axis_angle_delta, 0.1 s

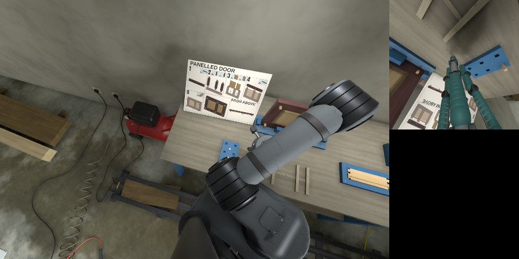R 376 106 895, 27 14 -95, -92 -27 -30, 27. Base. Camera -13 204 1719, 33 23 -91, 57 -82 0

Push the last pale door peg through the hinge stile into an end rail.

position: -4.9 4.1 0.6; rotation: -0.34 0.94 0.04 11.9
base: 0.0 0.0 0.0
